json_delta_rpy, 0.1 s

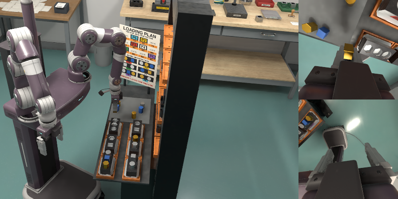R 273 -290 360, 0 1 -100, -1 -100 -1, 94. L 190 354 94, 0 2 -100, 57 -82 -2, 26. Base. Camera 1049 -1012 1399, -33 72 -60, 88 47 7

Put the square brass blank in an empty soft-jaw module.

{"left": {"position": {"x": 12.0, "y": -24.4, "z": 0.1}, "rotation": {"roll": 0.3, "pitch": 0.1, "yaw": -0.5}, "grip": 0.00}}
